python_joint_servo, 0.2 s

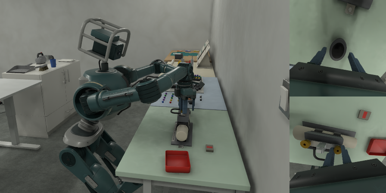R joints 109 19 -90 90 -73 96 -135, 450 -37 150, 1 0 -100, 44 -90 0, 22. L joints 103 59 -101 106 -84 88 -42, 445 284 46, 0 0 -100, -100 -4 0, 70. Torso joints 251. Base. Camera 537 -1246 598, -22 93 -30, 97 23 0
right.servo_j([1.894, 0.337, -1.575, 1.563, -1.274, 1.672, -2.359])
right.gripper.move(0.022)
left.servo_j([1.796, 1.037, -1.765, 1.853, -1.465, 1.537, -0.730])
left.gripper.move(0.070)
torso.move(0.251)
base.move(0.000, 0.000, 0.000)

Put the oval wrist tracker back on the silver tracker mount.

right.servo_j([1.922, 0.336, -1.616, 1.566, -1.249, 1.641, -1.876])
right.gripper.move(0.000)
left.servo_j([1.755, 1.039, -1.780, 1.858, -1.500, 1.494, -0.725])
base.move(0.000, 0.000, -0.001)
